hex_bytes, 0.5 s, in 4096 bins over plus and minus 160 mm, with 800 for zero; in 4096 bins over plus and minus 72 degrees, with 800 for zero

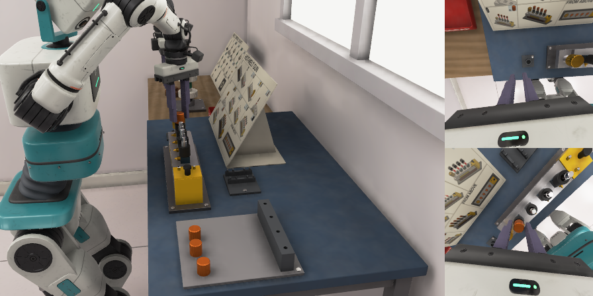R -134 475 1244, 0 100 0, -73 0 -69, 36. L -197 447 1488, 0 100 0, 24 0 -97, 21. Base. Camera 627, 0 43 90, 100 1 0

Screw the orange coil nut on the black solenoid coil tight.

8097FE8148087FF2DFB82800800800800800800D6B800800800
